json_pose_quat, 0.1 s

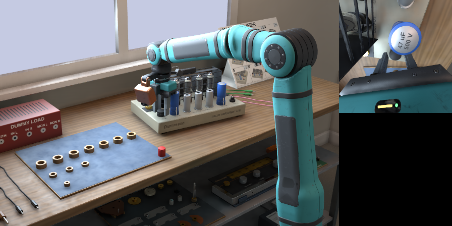R 701 -110 80, 0 0 -100, -100 -4 0, 42. Camera -352 1100 762, 59 -70 -40, -76 -64 1
{"arm": {"position": [0.701, -0.110, 0.080], "rotation": [0.001, 0.720, -0.694, -0.001], "gripper": 0.042}}

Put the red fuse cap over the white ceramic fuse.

{"arm": {"position": [0.696, -0.105, 0.104], "rotation": [0.001, 0.697, -0.717, -0.002]}}
